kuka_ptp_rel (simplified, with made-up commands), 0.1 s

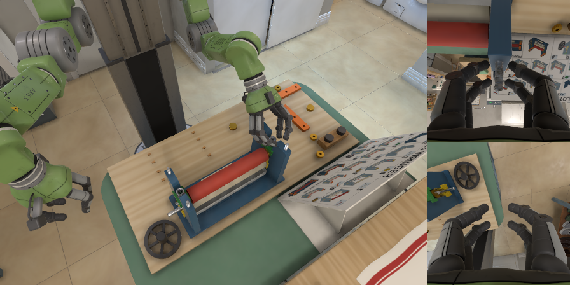R joints 20 0 94 17 123 145 -156, 516 -357 263, 0 1 -100, -20 -98 -1, 33, tips 18 -25 147, 18 24 146, -18 24 147, -18 -24 146. L joints -6 -15 34 102 149 90 69, 584 164 200, 71 0 -70, -1 100 -1, 31, tips 19 24 147, 18 -24 147, -18 -20 146, -18 20 146. Torso joints 834. Base. Camera 851 -181 800, -48 26 -83, 51 86 -3

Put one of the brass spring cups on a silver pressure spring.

R: GRIP(32.4)
L: PTP_REL {A1 -0.02, A2 0.09, A3 0.44, A4 -0.03, A5 -0.51, A6 0.90, A7 -0.51}
L: GRIP(34.4)
L: SET_thumb({thumb_x 0.0, thumb_y 3.2, thumb_z 0.0})
L: SET_index({index_x 0.0, index_y -2.7, index_z 0.0})
L: SET_middle({middle_x 0.0, middle_y -3.4, middle_z 0.1})
L: SET_ring({ring_x 0.0, ring_y 3.5, ring_z 0.4})
